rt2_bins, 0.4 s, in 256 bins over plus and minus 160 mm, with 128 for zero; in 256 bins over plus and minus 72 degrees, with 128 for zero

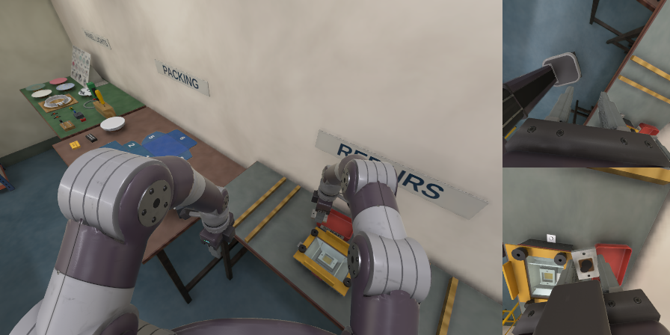R 547 -251 1090, 1 -1 -100, 94 -35 1, 41. L 350 104 1201, 1 -1 -100, 90 -43 1, 47. Base. Camera 28 6 1834, 72 2 -69, 3 -100 0

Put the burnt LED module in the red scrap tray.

0 128 128 128 128 128 128 171 128 127 128 128 128 128 127 131 136 133
